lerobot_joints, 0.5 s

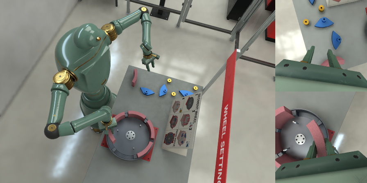R joints 103 63 -104 125 -144 106 71, 435 -317 1037, 25 -23 -94, -65 -76 1, 27. L joints 111 75 -114 135 -134 78 30, 407 290 1032, 37 -8 -93, -21 -98 -1, 44. Torso joints 376. Base. Camera 687 -527 2307, -18 41 -90, 85 52 6
{"right_j1.pos": 103.1, "right_j2.pos": 62.8, "right_j3.pos": -104.0, "right_j4.pos": 124.9, "right_j5.pos": -143.9, "right_j6.pos": 105.6, "right_j7.pos": 71.0, "right_grip.pos": 24, "left_j1.pos": 110.9, "left_j2.pos": 74.7, "left_j3.pos": -114.5, "left_j4.pos": 134.7, "left_j5.pos": -133.7, "left_j6.pos": 78.2, "left_j7.pos": 30.1, "left_grip.pos": 40, "t1.pos": 376.3, "forward.pos": 0.0, "left.pos": 0.0, "turn_left.pos": 0.0}

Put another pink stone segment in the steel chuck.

{"right_j1.pos": 96.7, "right_j2.pos": 64.3, "right_j3.pos": -105.4, "right_j4.pos": 122.3, "right_j5.pos": -148.6, "right_j6.pos": 100.4, "right_j7.pos": 75.9, "right_grip.pos": 0, "left_j1.pos": 111.0, "left_j2.pos": 74.9, "left_j3.pos": -114.5, "left_j4.pos": 134.9, "left_j5.pos": -133.8, "left_j6.pos": 78.2, "left_j7.pos": 30.0, "left_grip.pos": 40, "t1.pos": 376.5, "forward.pos": 0.0, "left.pos": 0.0, "turn_left.pos": 0.0}
